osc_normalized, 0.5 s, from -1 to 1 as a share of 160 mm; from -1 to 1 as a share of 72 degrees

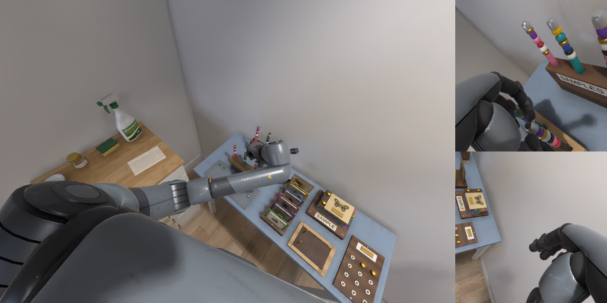R 253 -682 1361, -26 -12 -96, 93 24 -28, 96, tips 17 -13 122, 29 106 123, 6 107 125, -18 107 121. L 546 57 958, 0 1 -100, -70 -71 0, 8, tips 17 -29 107, 25 -63 109, 6 -44 74, -13 -40 67. Base. Head 22 53. Camera 119 27 1559, 56 23 -80, 37 -93 0

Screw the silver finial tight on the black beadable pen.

[0.000, 0.000, 0.000, 0.000, 0.000, 0.000, -1.00, 0.000, 0.000, 0.000, 0.000, 0.000, 0.000, 0.000, 0.000, 0.000, 0.000, 0.000, 0.000, 0.007, 0.005, -0.001, 0.000, 0.000, -0.087, 0.92, -0.003, 0.002, 0.000, -0.001, 0.023, -0.007, 0.000, 0.000, 0.000, 0.000, 0.000, 0.000, 0.000, 0.000, 0.000, 0.000, 0.000]
